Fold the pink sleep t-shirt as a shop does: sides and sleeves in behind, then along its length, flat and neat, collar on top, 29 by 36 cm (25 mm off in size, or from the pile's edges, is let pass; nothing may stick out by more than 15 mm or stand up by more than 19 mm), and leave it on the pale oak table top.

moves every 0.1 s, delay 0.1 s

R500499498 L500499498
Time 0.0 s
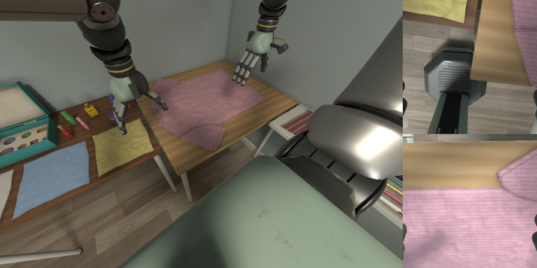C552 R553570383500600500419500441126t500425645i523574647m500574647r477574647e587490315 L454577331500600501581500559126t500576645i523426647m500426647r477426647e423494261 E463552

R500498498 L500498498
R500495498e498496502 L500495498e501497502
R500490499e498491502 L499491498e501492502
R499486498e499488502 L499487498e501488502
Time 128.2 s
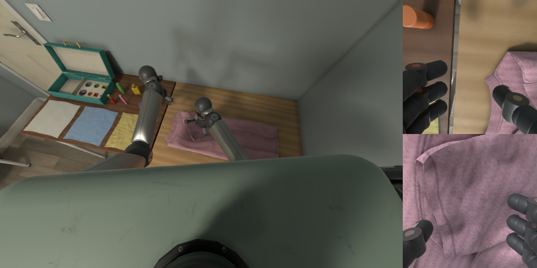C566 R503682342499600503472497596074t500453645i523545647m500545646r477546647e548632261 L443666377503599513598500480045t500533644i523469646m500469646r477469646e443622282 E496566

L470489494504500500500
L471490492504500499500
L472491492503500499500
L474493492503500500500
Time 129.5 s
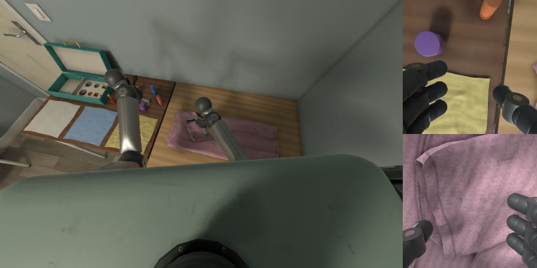C566 R503682342499600503472497596074t500453645i523545647m500545646r477546647e549632262 L418659371505597523598500480045t500533644i523469646m500469646r477469646e437626275 E496566

hold
L502498499
L502498499501500500500
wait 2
L503499500 B500500501
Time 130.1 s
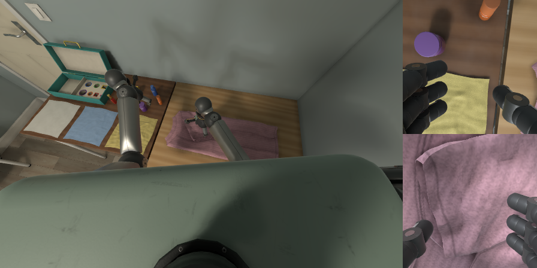C566 R503682342499600503472497596074t500453645i523545647m500545646r477546647e549632262 L418659372505597524598500480045t500533644i523469646m500469646r477469646e437626274 E496566

L508499500500501500500 B502501504
L514499501500502500500 B504503509
L518500502500502500500 B506505513
L522500502500503500500 B507506516
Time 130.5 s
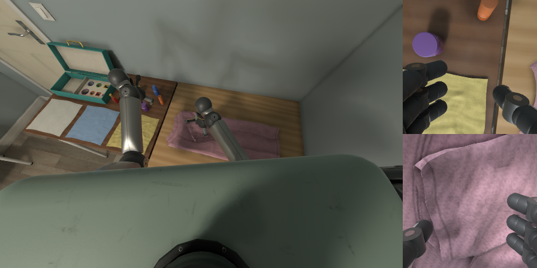C566 R503682343499600503472496596074t500453645i523545647m500545646r477546647e548632262 L423659373505597524598500478045t500533644i523469646m500469646r477469646e438626275 E496566

L525499501500504500500 B508507518
R500499499 L529499500500504500500 B508508520
L529499500500504500500 B508508520
L527499500500504499500 B508507519
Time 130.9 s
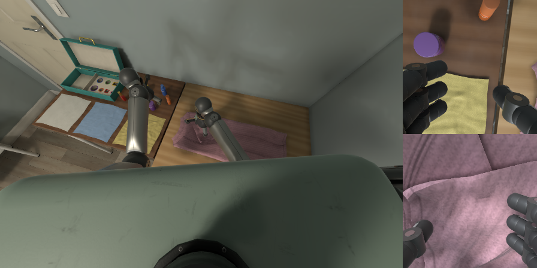C566 R503682342499600503472497596074t500453645i523545647m500545646r477546647e549632262 L435659373506597523596500472045t500533644i523469646m500469646r477469646e441626274 E496566

L525498500500503499500 B508506517
L522498499500503500500 B506505515
L516499499 B505504511
L510499498500501500500 B503502507
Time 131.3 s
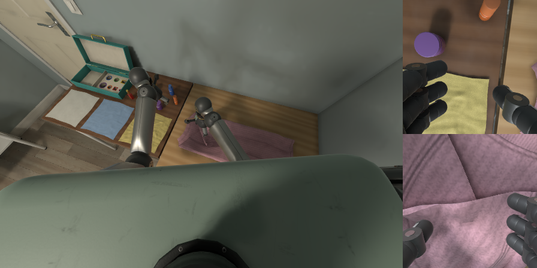C566 R503682342499600503472497596074t500453645i523545647m500545646r477546647e549632261 L443659373508597523595500468045t500533644i523469646m500469646r477469646e444626274 E496566

hold
hold
Rt500501500m500499500
R498499497500497500500t500504500i500496500m500496500r500497500 L501499499
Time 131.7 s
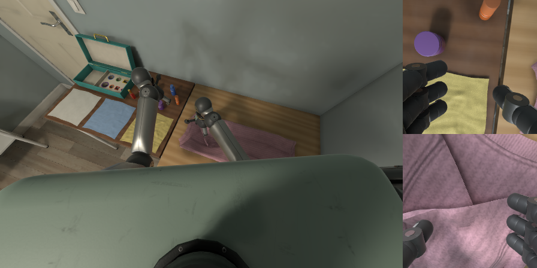C566 R503682342499600503472496596074t500453645i523545647m500545646r477546647e548632262 L445659373508597523595500468045t500533644i523469646m500469646r477469646e444626274 E496566

R494498495500494500500t500507500i500493500m500492500r500493500
R492498493500492500500t500510500i500489500m500489500r500490500
R492498493500491500500t500512500i500488500m500488500r500488500
R492498492500490500500t500502500i500499500m500499500r500499500
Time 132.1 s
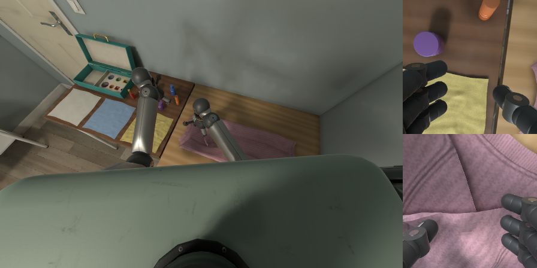C566 R500681340499600503461497592056t500461645i523536647m500535646r477537647e548632261 L445659373508597523595500468045t500533644i523469646m500469646r477469646e444626274 E496566

R492498491500489500500t500510498i500495499m500495499r500495499
R491499491499489500500t500501500i500498500m500498500r500498500
R490499491499489500500t500505500i500495500m500496500r500495500
R489499491500488500500t500504500i500498500m500499500r500498500
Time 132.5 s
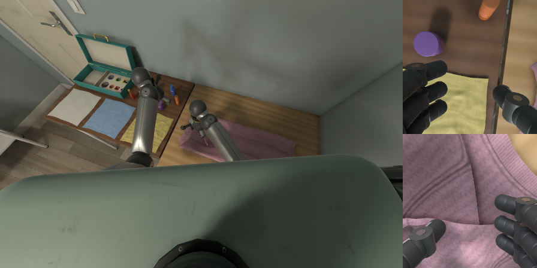C566 R495681337499600502446498584048t500466645i523532646m500532646r477533647e546632260 L445659373508597523595500468045t500533644i523469646m500469646r477469646e444626274 E496566

R489499490500487500500t500513497i500494499m500494499r500494499
R489499490500488500500t500501500i500499500m500499500r500498500
R489499489499487500500
R490499489499488500500
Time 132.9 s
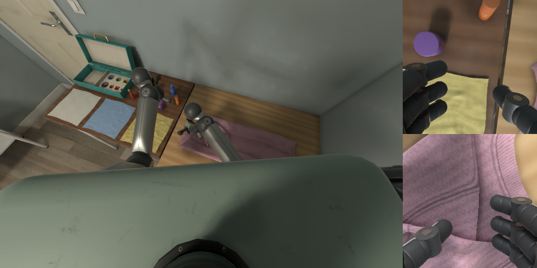C566 R490681333499600501431498572040t500471644i523529646m500529646r477530646e544632259 L445659373508597523595500468045t500533644i523469646m500469646r477469646e444626274 E496566

R489500489500488500500m500501501
R489501490500488500500
R489502490500487500500
R489502490500488500500
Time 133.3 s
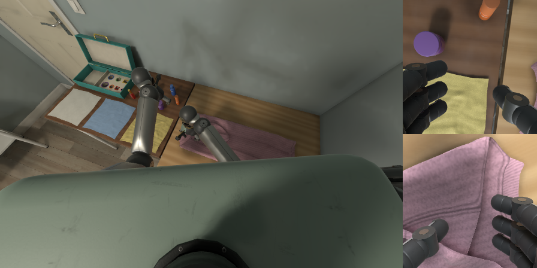C566 R486681329499600501420499560044t500469645i523529646m500530647r477530647e543632258 L445659373508597523595500468045t500533644i523469646m500469646r477469646e444626274 E496566

R490503490500489500500
R491503490499490500500
R492504491499491500500e500500502
R492504492500491500500
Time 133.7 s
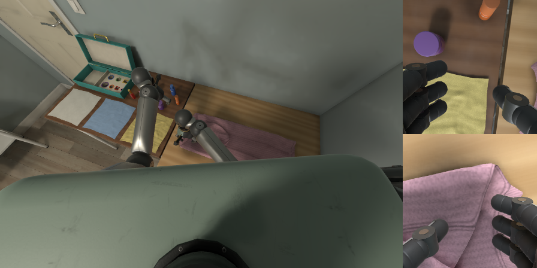C566 R481683325499600500411499546044t500469645i523530646m500530647r477530647e542632257 L445659373508597523595500468045t500533644i523469646m500469646r477469646e444626274 E496566

R493503492500491500500
R493502493500492500500
R494503494500494500500
R497501496500496500500
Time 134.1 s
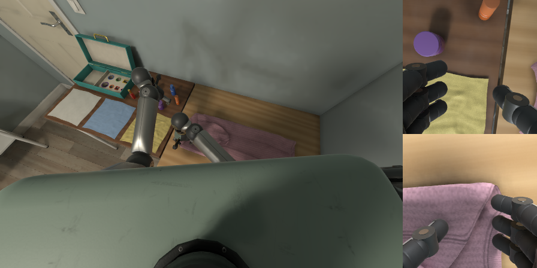C566 R478685322500600500406500534044t500469645i523530646m500530647r477530647e542632258 L445659373508597523595500468045t500533644i523469646m500469646r477469646e444626274 E496566

hold
hold
hold
R501502500
R501504500
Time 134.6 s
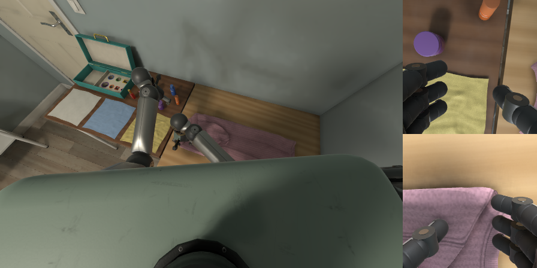C566 R477685322500600500405500532044t500469645i523530646m500530647r477530647e542632258 L445659373508597523595500468045t500533644i523469646m500469646r477469646e444626274 E496566

R501506500
R500507500
R500508500
R500508500
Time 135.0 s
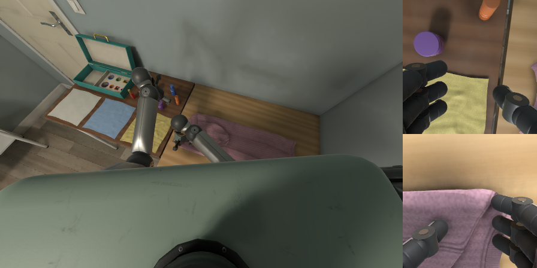C566 R477689322500600500405500532044t500469645i523530646m500530647r477530647e542632258 L445659373508597523595500468045t500533644i523469646m500469646r477469646e444626274 E496566

R501508500
R501507500
R500506500
R500505500
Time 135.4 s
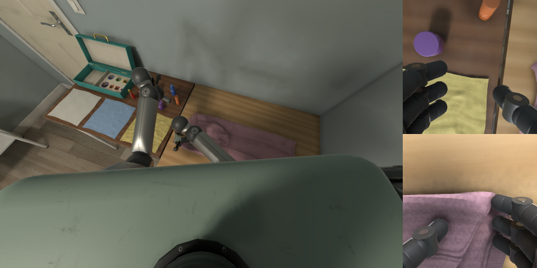C566 R477692322500600500405500532044t500469645i523530646m500530647r477530647e542632259 L445659373508597523595500468045t500533644i523469646m500469646r477469646e444626274 E496566

hold
hold
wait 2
R502502499t500503500i500497500m500496499r500497500
R503502499t500504500i500495500m500495500r500495500
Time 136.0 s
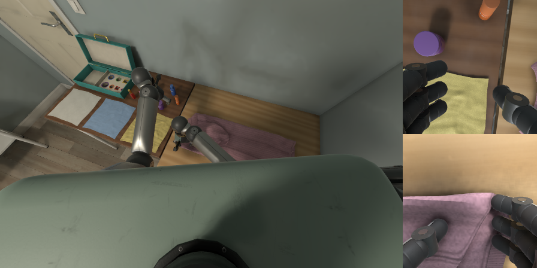C566 R477692323500600500405500532044t500468645i523530646m500530647r477529646e542632259 L445659373508597523595500468045t500533644i523469646m500469646r477469646e444626274 E496566

R504502498m500495500
Rt500504500i500495500m500495500r500495500
R503502498t500504500i500496500m500495500r500496500
R503502498t500504500i500496500m500495500r500496500
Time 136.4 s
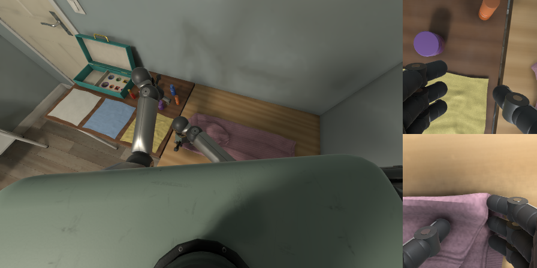C566 R478692322500600500405500532036t500471644i523525646m500525647r477525646e543632259 L445659373508597523595500468045t500533644i523469646m500469646r477469646e444626274 E496566

R504502498i500496500m500495500r500496500
R504502498t500504500i500496500m500495500r500496500
Ri500496500m500495500r500496500
R503502498t500504501i500496500m500495500r500496500
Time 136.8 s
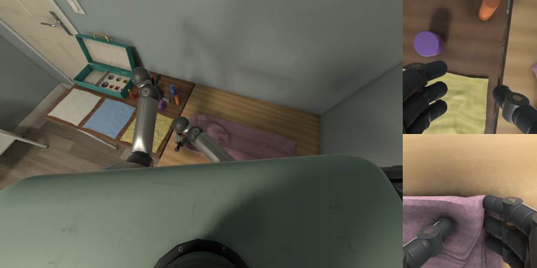C566 R479692322500600500405500532027t500475644i523520646m500519647r477521646e543632258 L445659373508597523595500468045t500533644i523469646m500469646r477469646e444626274 E496566

R504502498i500496501m500495500r500496501
R504502498t500504500i500496500m500494499r500496500
R504503498t500505500i500495500m500494500r500495500
R504503498t500505500i500494500m500494500r500494500
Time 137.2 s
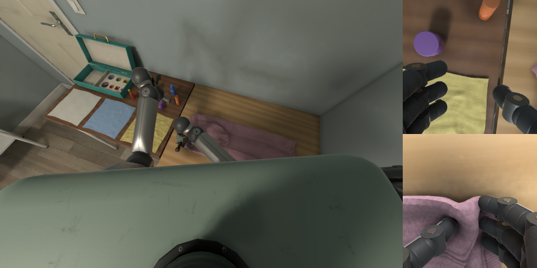C566 R480692322500600500405500532021t500477645i523516647m500516647r477518647e544632258 L445659373508597523595500468045t500533644i523469646m500469646r477469646e444626274 E496566

R504503498i500495500m500494500
R504503498t500504500i500495500m500493499r500495500
Rt500505500i500494500m500493499r500494500
Rt500505500i500494500m500493499r500494500
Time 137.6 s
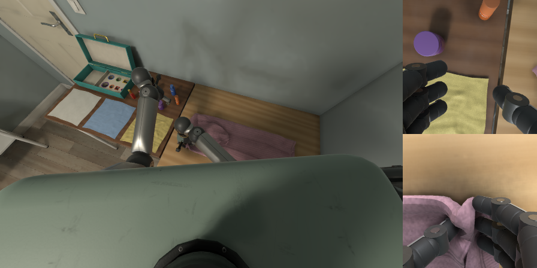C566 R480692322500600500405500532012t500481645i523510647m500511648r477512647e544633257 L445659373508597523595500468045t500533644i523469646m500469646r477469646e444626274 E496566

R502503498t500499500i500494499m500493499r500494499
Rt500499500i500494499m500492499r500493499
Ri500494500m500492499r500493500
Ri500495500m500492499r500494500
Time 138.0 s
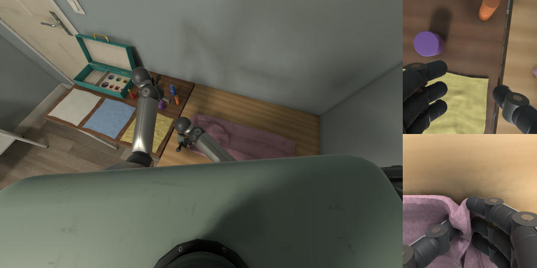C566 R480692322500600500405500532009t500480645i523504647m500507648r477507647e544633257 L445659373508597523595500468045t500533644i523469646m500469646r477469646e444626274 E496566

Ri500499499m500496498r500496499
Rt500511496i500495497m500492496r500494497
Rt500520492i500491495m500487494r500490495
Rt500526488i500488494m500484492r500488493
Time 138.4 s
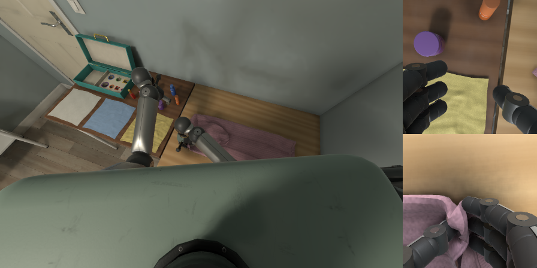C566 R481692322500600500405500532005t500482644i523500646m500504648r477503646e544633257 L445659373508597523595500468045t500533644i523469646m500469646r477469646e444626274 E496566

hold
hold
Rt500520490r500494497
hold
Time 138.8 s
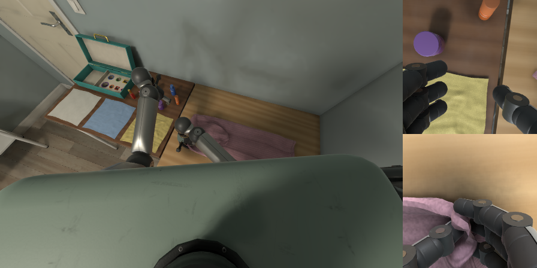C566 R481692322500600500405500532001t500486643i523494643m500505648r477497643e544633257 L445659373508597523595500468045t500533644i523469646m500469646r477469646e444626274 E496566

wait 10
Re497499503
hold
Re497499504
R502501498501501502500
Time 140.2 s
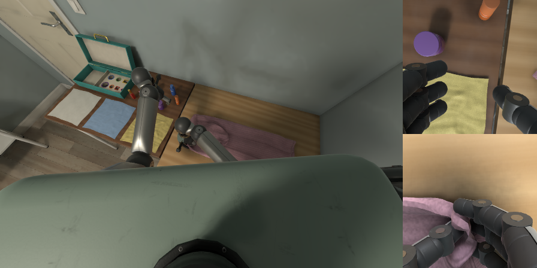C566 R481692322500600500405500532001t500486643i523494643m500505648r477496643e544632258 L445659373508597523595500468045t500533644i523469646m500469646r477469646e444626274 E496566

R503500498502500505500
R504499498502500507500
R504498498502500508500
R504497498503500509500
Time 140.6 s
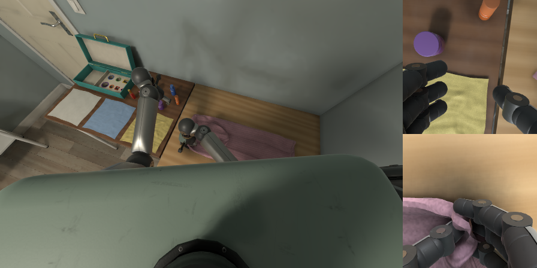C566 R481692321492600503406492532001t500487643i523494643m500506648r477496643e545633254 L445659373508597523595500468045t500533644i523469646m500469646r477469646e444626274 E496566

R504497498504500510500m500482492
R504496498504500511500
R504496498504500511500
R504496498504500511500e503500484
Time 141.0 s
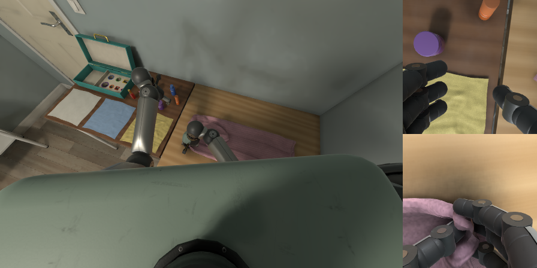C566 R482690321475596509409473531001t500488643i523494643m500507649r477495643e549634244 L445659373508597523595500468045t500533644i523469646m500469646r477469646e444626274 E496566

R504496499503501510500
R503497499503500509500
R502497499503500508500
R502497498503500507500
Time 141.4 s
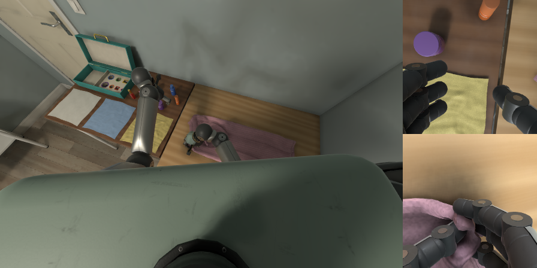C566 R483689321463592513413461530001t500489642i523494643m500507649r477495642e549634239 L445659373508597523595500468045t500533644i523469646m500469646r477469646e444626274 E496566

R502498498502500506500
hold
hold
R500499500
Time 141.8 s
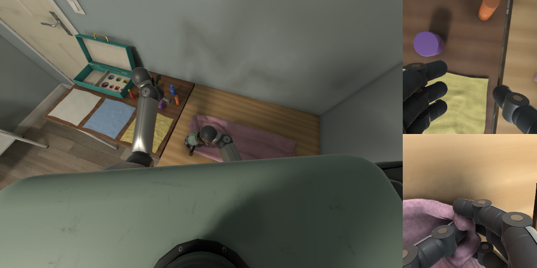C566 R484688320457589515416454529001t500489642i523494643m500507649r477495642e549634235 L445659373508597523595500468045t500533644i523469646m500469646r477469646e444626274 E496566

hold
hold
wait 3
Le505501497
L500499499
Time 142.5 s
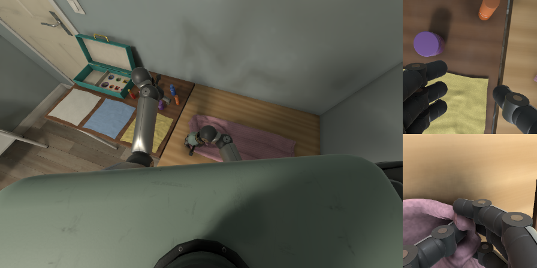C566 R484688320457589515416455529001t500489642i523494643m500507649r477495642e549634235 L445659373508597523595500468045t500533644i523469646m500469646r477469646e445627274 E496566

Le507501498
hold
Le507500500
hold
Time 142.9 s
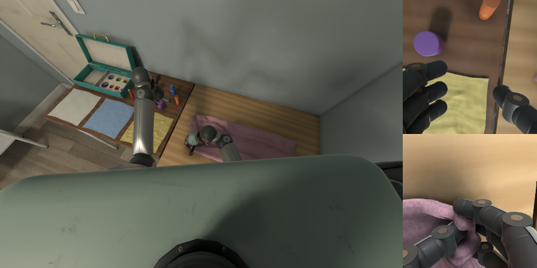C566 R484688321457589515416455529001t500489642i523494643m500507649r477495642e549634235 L445659373508597522595500468045t500533644i523469646m500469646r477469646e447627273 E496566

Le506498502
L500499499
Le505497505
hold
